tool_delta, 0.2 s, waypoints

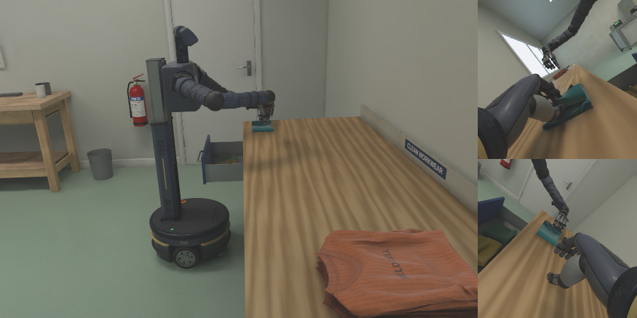R 121 555 2161, 0 96 27, 1 -27 96, 46, tips 15 16 124, 21 77 125, 4 77 125, -13 78 121, -28 80 109. L 118 648 2471, -1 71 -70, 1 70 71, 8, tips 16 -37 123, 21 -60 125, 4 -61 125, -12 -60 122, -28 -62 109. Base. Camera 1490, -2 34 94, 100 4 0

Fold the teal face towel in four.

R500508502500499500499t500500500i500500500m500500500r500500500l500500500 L500502497500501499515t499510501i500494500m500495500r500495500l499496500 B500500500
